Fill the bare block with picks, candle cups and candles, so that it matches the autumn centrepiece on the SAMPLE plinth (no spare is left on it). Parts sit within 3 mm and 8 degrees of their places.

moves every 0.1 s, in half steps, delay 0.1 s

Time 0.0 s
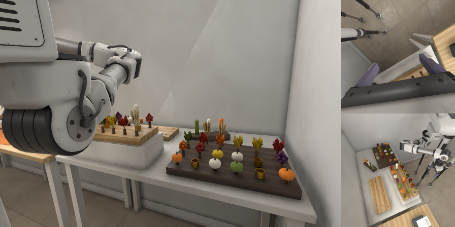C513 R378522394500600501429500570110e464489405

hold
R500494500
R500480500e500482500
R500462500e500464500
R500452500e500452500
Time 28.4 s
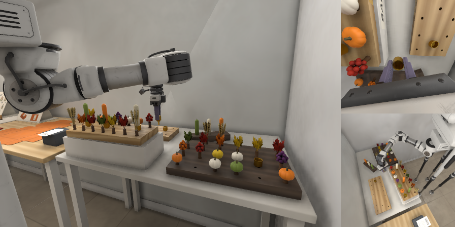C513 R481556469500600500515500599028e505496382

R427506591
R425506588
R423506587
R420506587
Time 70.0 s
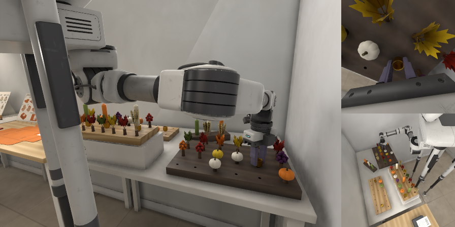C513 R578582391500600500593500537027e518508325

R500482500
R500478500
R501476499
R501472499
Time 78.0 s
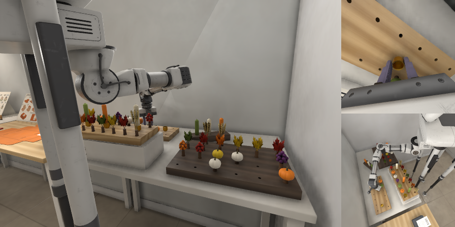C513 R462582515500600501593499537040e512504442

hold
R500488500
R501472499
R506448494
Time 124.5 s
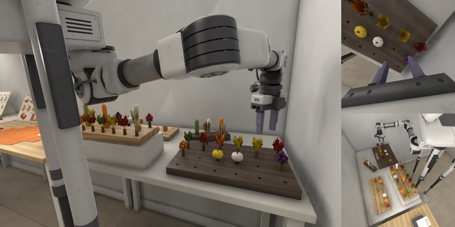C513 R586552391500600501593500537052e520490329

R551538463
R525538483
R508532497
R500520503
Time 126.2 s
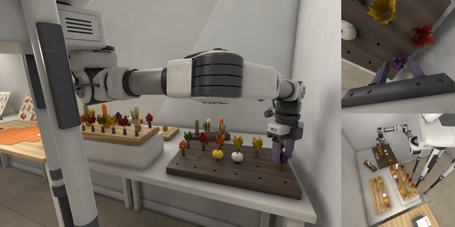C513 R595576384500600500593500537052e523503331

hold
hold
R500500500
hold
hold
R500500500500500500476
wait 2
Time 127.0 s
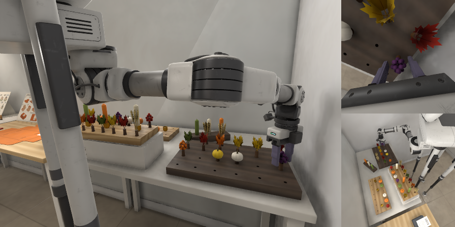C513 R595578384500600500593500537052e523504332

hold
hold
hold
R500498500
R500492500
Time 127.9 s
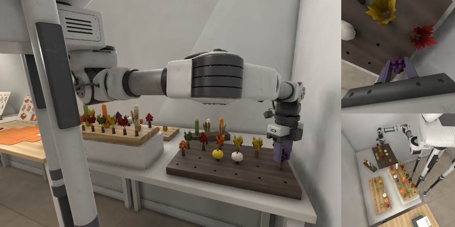C513 R595575384500600500593500537034e523503331

R500466500
R500454500
R494438506
R485424513
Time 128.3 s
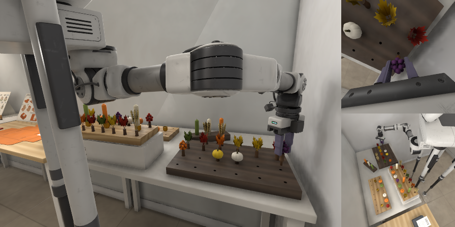C513 R595567384501600500593499537034e522500331

R464418531
R440422550
R419438569
R406458579
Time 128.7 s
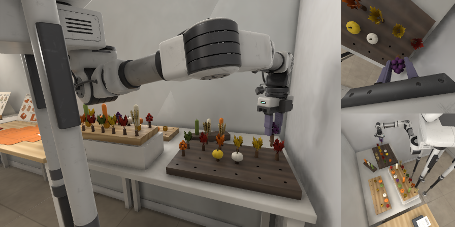C513 R586552392501600500593499537034e520491330

R399476583
R398488585
R396496586
R398500587
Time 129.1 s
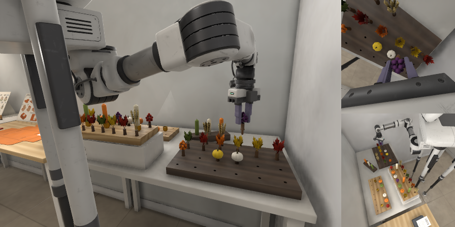C513 R566547408501600500593499537034e519484330

R398500587
R398500587
R398500585
R398500585
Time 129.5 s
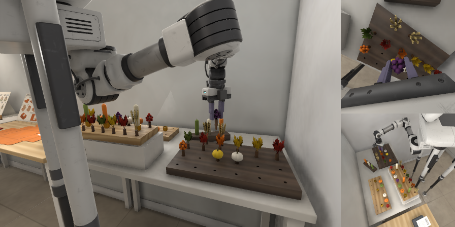C513 R545548426501600500593500537034e522481337

R398500585
R398500585
R398498585
R398498585
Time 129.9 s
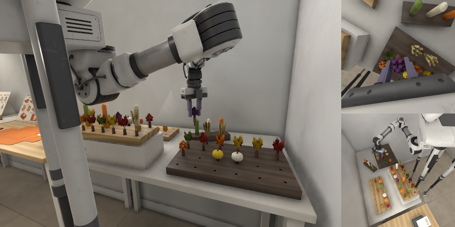C513 R525548443501600500593500537034e528478351

R398500585
R398502585
R398500585
R398500585e505516620
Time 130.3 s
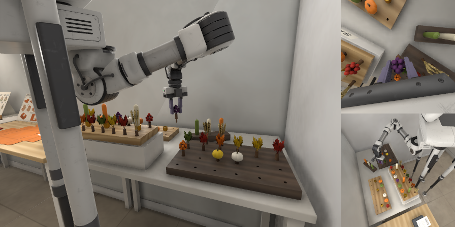C513 R504548460501600500593499537034e531475372

R398500585e504536622
R399502583e491532626
R399502583
R398502585500500500500
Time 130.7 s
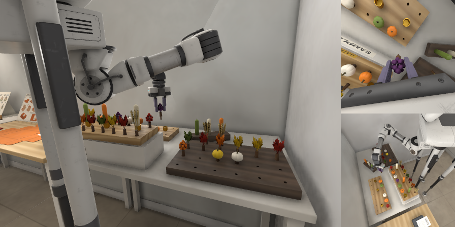C513 R483548477501600500593500537034e531479397

R398508585
R399516583
R403530579
R409550576
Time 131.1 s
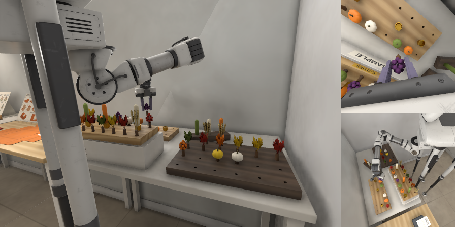C513 R463550494501600500593500537034e522480423

R427568560
R454576539
R479568516
R493552504
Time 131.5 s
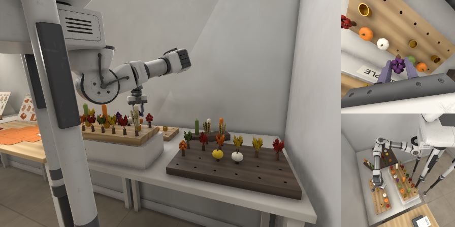C513 R450561505501600500593499537034e511487440

R500534500
R503520500
hold
R500502500
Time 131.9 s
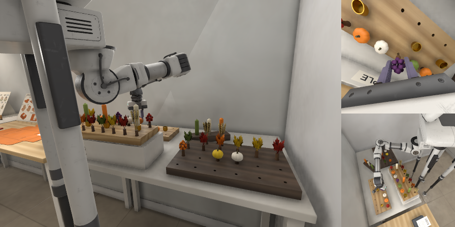C513 R449570505500600501593499537034e511491442

hold
hold
R501504499
R501508499
R500510497
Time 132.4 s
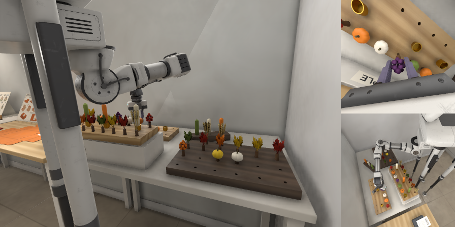C513 R449570505500600501593499537034e511491442

R500512497
R500512497
R501512499
R500512500
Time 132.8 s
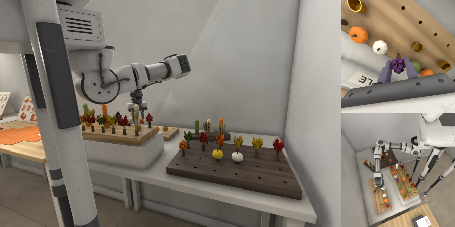C513 R449572505500600501593500537034e511493442

R500514500
R500512500
R500512500
R500512500
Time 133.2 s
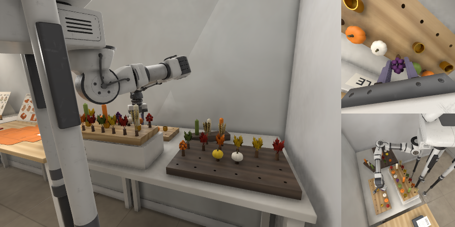C513 R449575505500600501593499537034e511494442

R500512500
R500512500
R500512500
R500512500
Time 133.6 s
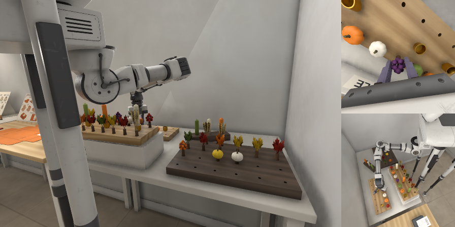C513 R449577505500600501593500537034e511495442

R500508500
hold
hold
R499502499499500501521
hold
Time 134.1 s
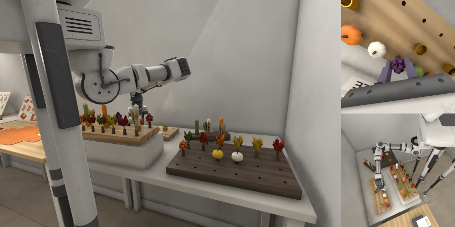C513 R449579505500600501593499537034e511496442

R500502500
hold
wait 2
R500496500
R500482500
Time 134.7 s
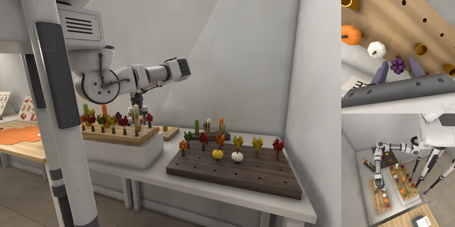C513 R449579505500600500593500537055e511496443

R501464499
R507440496
R518426484
R538422464
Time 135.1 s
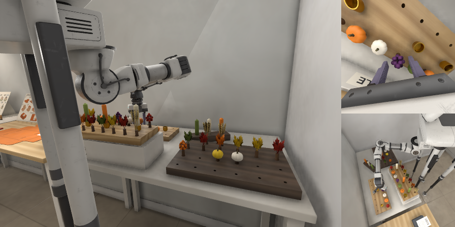C513 R450572504500600500593500537055e511493441

R557434444
R571454430
R578472423
R581484420500500500500
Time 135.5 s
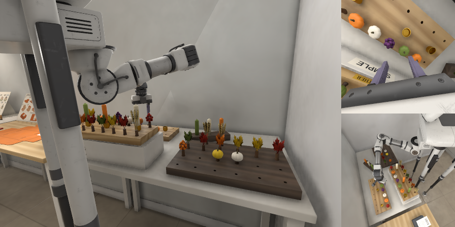C513 R460559494500600500593500537055e520484428

R581486420
R583488419
R581488420
R581488420
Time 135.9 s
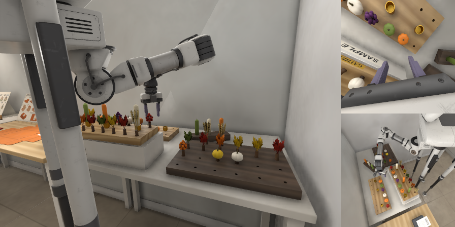C513 R476556478500600501593500537055e529481406

R581488420
R583488419
R583488419
R583488419e495506380
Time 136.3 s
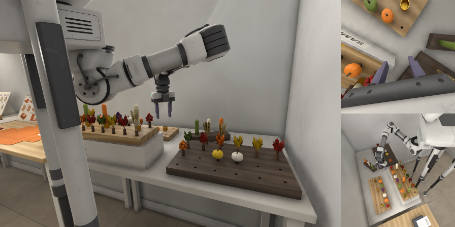C513 R493554461500600500593500537055e533479381

R583490421501500499500
R581496420
R577504424
R562522440
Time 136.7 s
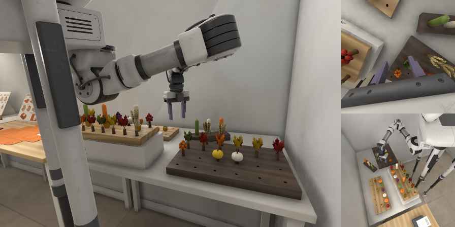C513 R509552445500600501593500537055e530481357

R542536460
R518540481
R506534494
R500522500
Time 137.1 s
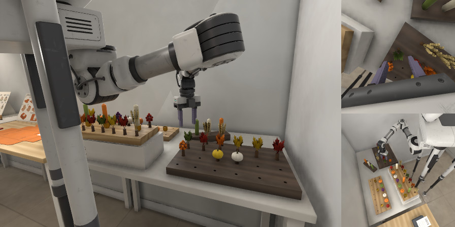C513 R519558436500600501593500537055e528484346

R500510500
hold
hold
hold
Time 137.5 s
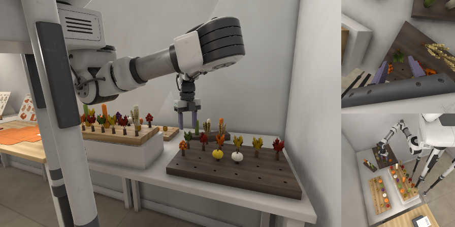C513 R519561435500600500593500537055e528486347

R501514501
R501528501
R500544500
R500552500
R500554500
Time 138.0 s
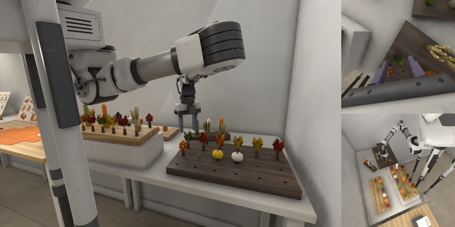C513 R519565436500600500593500537055e529488347

R499548501
R499536501
R500524500
hold
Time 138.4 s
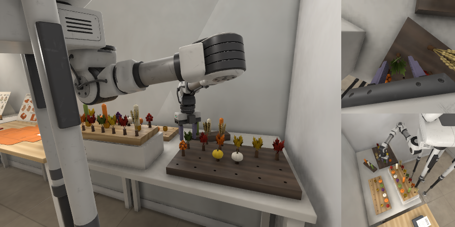C513 R519575436500600500593500537055e531493349

R499504499
hold
hold
hold
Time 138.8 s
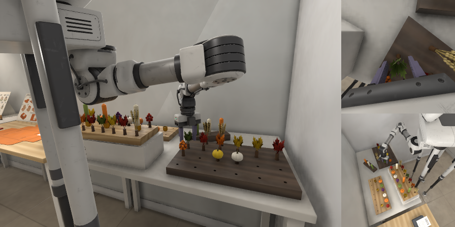C513 R519577436500600500593500537055e531494349

R500500500500500500478
hold
hold
hold
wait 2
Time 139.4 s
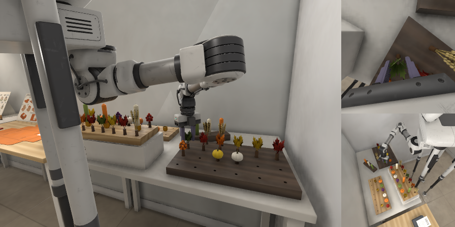C513 R519577436500600500593500537039e531494349

R500496500
R500490500
R500484500
R500482500
R500480500
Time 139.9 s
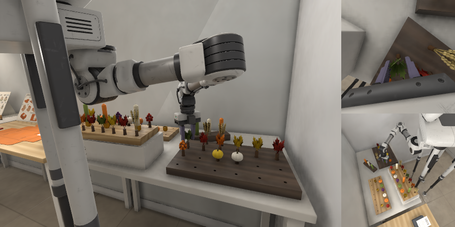C513 R519575436500600500593500537039e530493349

R500476500
R500468503
R499458510
R489456528
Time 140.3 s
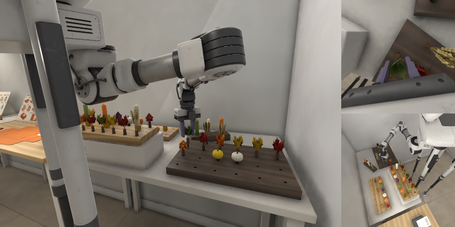C513 R519569436500600501593500537039e530490348

R477460555
R464470580
R457478595
R454486604
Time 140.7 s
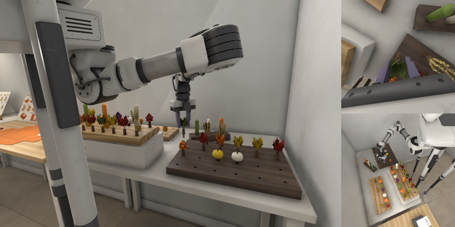C513 R513561448500600500593500537039e532486358

R453490608500500500500
R452494607
R449496607500500500500
R446496604
